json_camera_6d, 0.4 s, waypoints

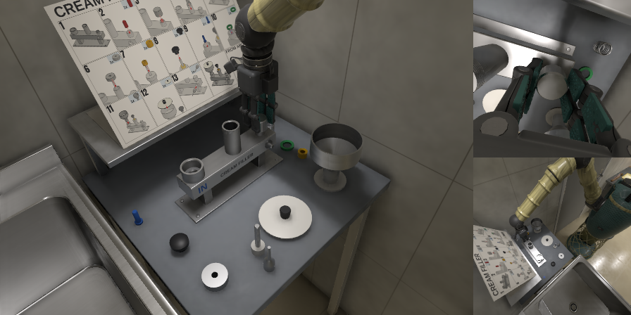R 55 -97 852, 7 72 69, 75 -49 45, 37. Camera 666, -7 -72 -69
{"arm": {"position": [0.055, -0.097, 0.852], "rotation": [-0.663, -0.481, 0.574, 0.746, -0.493, 0.448], "gripper": 0.037}}

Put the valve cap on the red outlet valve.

{"arm": {"position": [0.055, -0.097, 0.852], "rotation": [-0.412, -0.606, 0.680, 0.909, -0.328, 0.258], "gripper": 0.033}}
